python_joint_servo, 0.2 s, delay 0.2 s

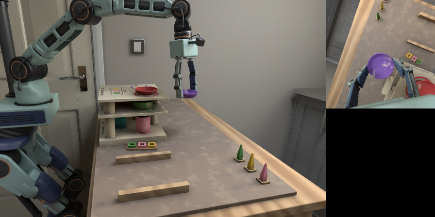R joints 28 47 3 48 -6 78 30, 623 -318 193, 8 -12 -99, -82 -58 0, 82. Torso joints 328. Base. Camera 317 -1043 366, 27 91 -30, 96 -28 2
arm.servo_j([0.482, 0.817, 0.047, 0.836, -0.110, 1.365, 0.522])
arm.gripper.move(0.082)
torso.move(0.328)
base.move(0.000, 0.000, 0.000)

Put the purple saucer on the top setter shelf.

arm.servo_j([0.438, 0.528, 0.045, 1.205, -0.107, 1.293, 0.581])
arm.gripper.move(0.079)
